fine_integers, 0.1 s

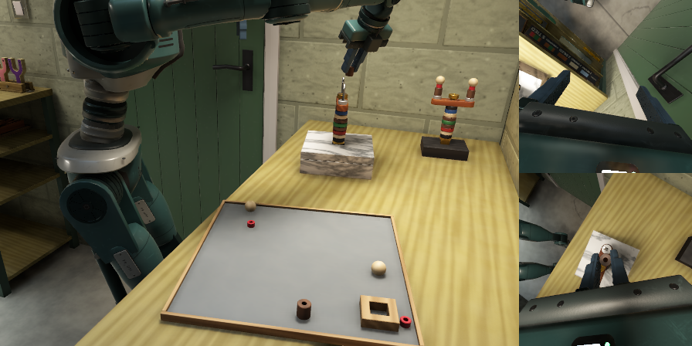R 578 12 258, -14 48 -87, 96 29 0, 18. L 330 350 305, 0 0 -100, 0 100 0, 110. Base. Camera 220 -1041 436, 11 91 -40, 99 -12 1
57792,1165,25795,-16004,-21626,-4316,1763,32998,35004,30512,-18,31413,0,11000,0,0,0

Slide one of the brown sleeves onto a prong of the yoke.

57834,1210,25785,-16019,-21636,-4285,0,32998,35008,30508,-18,31413,1,11000,-19,-10,-1
